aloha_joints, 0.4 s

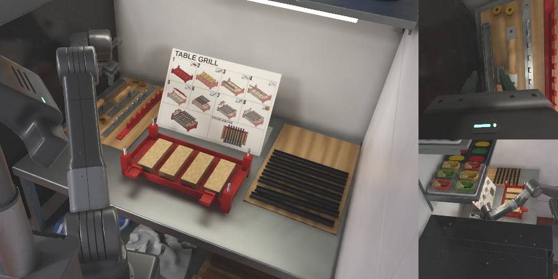R joints -23 64 34 1 56 40, 834 259 132, 40 18 -90, -24 -93 -29, 48. Torso joints 470. Base. Camera -506 -308 982, 78 8 -62, 15 -99 6
[-0.400, 1.116, 0.594, 0.011, 0.978, 0.697, 0.44, 0.470, 0.000, 0.000, 0.000]

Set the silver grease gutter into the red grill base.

[-0.399, 1.127, 0.586, 0.012, 0.972, 0.695, 0.44, 0.470, 0.000, 0.000, 0.000]
